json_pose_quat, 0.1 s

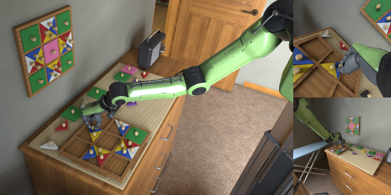R 575 -427 48, -5 -3 -100, 79 -61 -2, 3, tips 15 33 125, 16 59 125, 6 44 72, -10 40 64. Base. Camera 749 312 802, -38 -69 -61, -91 40 11
{"arm": {"position": [0.575, -0.427, 0.048], "rotation": [0.004, 0.896, 0.443, -0.027], "gripper": 0.003, "thumb": [0.015, 0.033, 0.125], "index": [0.016, 0.059, 0.125], "middle": [0.006, 0.044, 0.072], "ring": [-0.010, 0.040, 0.064]}, "base": [0.000, 0.000, 0.000]}

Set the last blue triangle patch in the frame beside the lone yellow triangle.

{"arm": {"position": [0.575, -0.426, 0.047], "rotation": [0.004, 0.896, 0.444, -0.027], "gripper": 0.000, "thumb": [0.016, 0.036, 0.124], "index": [0.015, 0.058, 0.125], "middle": [0.007, 0.044, 0.072]}}
